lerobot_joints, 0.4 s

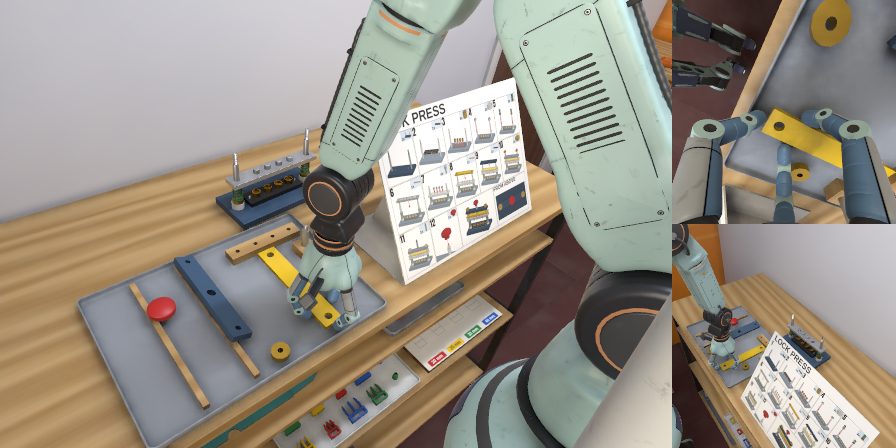R joints -16 29 132 -6 15 21, 333 101 21, -1 0 -100, 100 3 -1, 47, tips 0 -32 146, 27 16 147, -27 16 146. Torso joints 309. Base. Camera -29 428 612, 57 -52 -64, -61 -79 9
{"j1.pos": -16.3, "j2.pos": 28.6, "j3.pos": 132.0, "j4.pos": -6.3, "j5.pos": 14.8, "j6.pos": 20.7, "grip.pos": 33, "thumb_x.pos": 0.0, "thumb_y.pos": -31.7, "thumb_z.pos": 146.0, "index_x.pos": 27.1, "index_y.pos": 15.8, "index_z.pos": 146.6, "middle_x.pos": -26.9, "middle_y.pos": 15.9, "middle_z.pos": 146.2, "t1.pos": 309.2, "forward.pos": 0.0, "left.pos": 0.0, "turn_left.pos": 0.0}

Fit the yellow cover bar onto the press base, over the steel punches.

{"j1.pos": -16.3, "j2.pos": 29.2, "j3.pos": 132.1, "j4.pos": -6.4, "j5.pos": 13.8, "j6.pos": 20.9, "grip.pos": 29, "thumb_x.pos": 0.0, "thumb_y.pos": -27.7, "thumb_z.pos": 146.1, "index_x.pos": 23.7, "index_y.pos": 13.9, "index_z.pos": 146.2, "middle_x.pos": -23.9, "middle_y.pos": 13.9, "middle_z.pos": 146.2, "t1.pos": 309.2, "forward.pos": -0.1, "left.pos": 0.0, "turn_left.pos": 0.0}
